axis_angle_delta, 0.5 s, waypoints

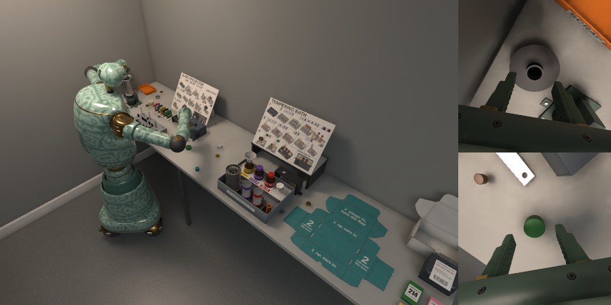R 462 -216 865, 0 0 -100, 97 -22 0, 59. L 316 700 879, 0 0 -100, 60 -80 0, 53. Base. Camera -51 -1592 2008, 39 65 -65, 86 -52 0

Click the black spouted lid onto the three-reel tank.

right position: 0.0 0.0 0.0
left position: 0.0 0.0 -4.6
base: 0.0 0.0 0.0
